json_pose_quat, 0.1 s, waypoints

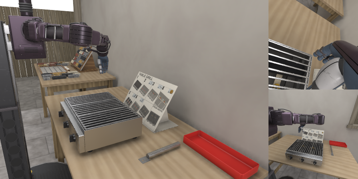R 406 -177 284, -8 -19 -98, 37 91 -20, 81, tips 13 -10 103, 18 89 104, 3 90 105, -11 90 102, -24 88 86. Base. Camera 3 -1243 537, 49 81 -31, 86 -51 3
{"arm": {"position": [0.406, -0.177, 0.284], "rotation": [0.020, -0.190, -0.977, 0.100], "gripper": 0.081, "thumb": [0.013, -0.010, 0.103], "index": [0.018, 0.089, 0.104], "middle": [0.003, 0.090, 0.105], "ring": [-0.011, 0.090, 0.102], "little": [-0.024, 0.088, 0.086]}, "base": [0.000, 0.000, 0.000]}

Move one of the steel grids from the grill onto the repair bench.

{"arm": {"position": [0.394, -0.166, 0.268], "rotation": [0.020, -0.138, -0.987, 0.082]}, "base": [0.000, 0.000, 0.001]}
